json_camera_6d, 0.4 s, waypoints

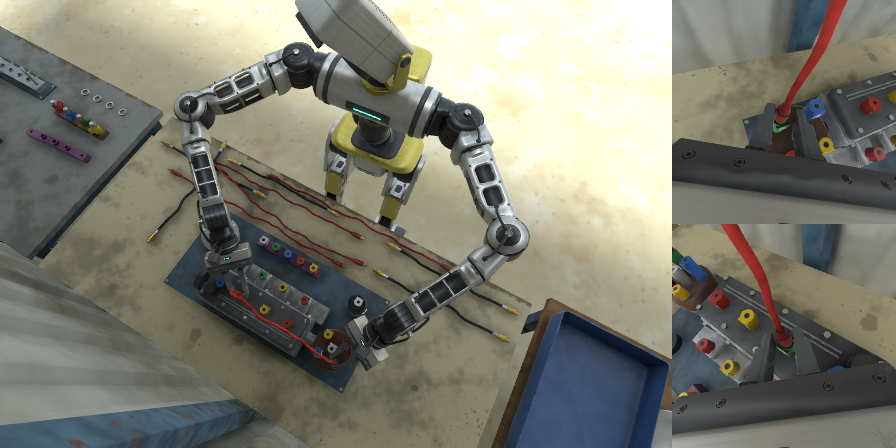R -256 178 1047, 19 93 32, -97 24 -10, 22. L 5 335 971, -66 60 46, -50 -80 34, 22. Base. Camera 1176, 1 -38 -92
{"right": {"position": [-0.256, 0.178, 1.047], "rotation": [0.172, 0.287, -0.942, -0.966, 0.236, -0.104], "gripper": 0.022}, "left": {"position": [0.005, 0.335, 0.971], "rotation": [-0.565, 0.009, -0.825, -0.502, -0.798, 0.335], "gripper": 0.022}, "base": [0.000, 0.000, 0.000]}

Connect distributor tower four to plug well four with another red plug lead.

{"right": {"position": [-0.265, 0.129, 1.035], "rotation": [0.214, 0.382, -0.899, -0.957, 0.265, -0.115], "gripper": 0.060}, "left": {"position": [0.035, 0.305, 0.951], "rotation": [-0.659, 0.032, -0.751, -0.437, -0.829, 0.348], "gripper": 0.060}, "base": [0.000, 0.000, 0.000]}
